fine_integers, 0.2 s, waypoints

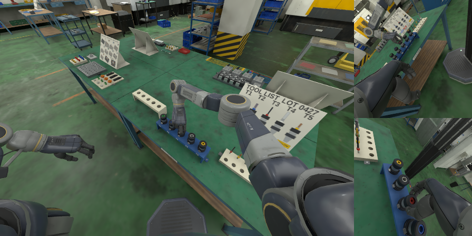R 507 -69 147, 0 0 -100, -100 3 0, 34, tips 15 23 124, 24 71 125, 6 72 125, -10 43 56, -22 42 51. L 341 374 225, 0 0 -100, -25 97 0, 40, tips 15 -19 124, 24 -74 125, 7 -74 125, -10 -40 66, -21 -39 60. Base. Camera 111 -5 713, 64 -6 -77, -9 -100 0
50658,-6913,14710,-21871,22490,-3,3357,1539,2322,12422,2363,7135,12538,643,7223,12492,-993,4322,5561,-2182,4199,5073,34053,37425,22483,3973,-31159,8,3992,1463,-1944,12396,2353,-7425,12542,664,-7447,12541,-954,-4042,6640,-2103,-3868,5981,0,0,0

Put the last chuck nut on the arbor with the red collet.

50655,-6877,14643,-18198,25564,-18,1812,1733,4890,11623,2201,5856,12237,614,5950,12044,-1005,4350,5545,-2116,4122,5148,34052,37415,22487,3975,-31219,-54,4023,1472,-1895,12399,2360,-7392,12540,667,-7441,12544,-958,-4053,6500,-2126,-3912,5937,-8,-56,7
